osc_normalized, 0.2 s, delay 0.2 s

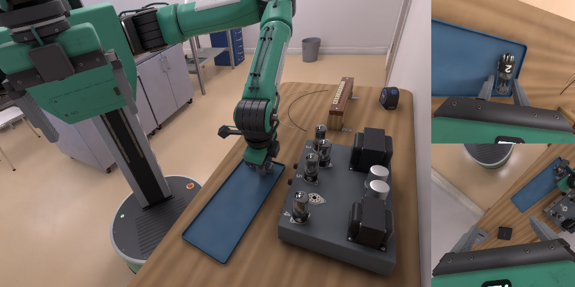R 575 57 353, 0 0 -100, 0 100 0, 110. L 510 386 27, -19 20 -96, -54 80 27, 38. Camera 942 134 506, -77 22 -60, 39 90 -18

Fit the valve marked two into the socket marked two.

[0.000, 0.000, 0.000, 0.000, 0.000, 0.000, -1.00, -0.002, 0.001, -0.003, 0.000, 0.000, 0.000, 0.99]
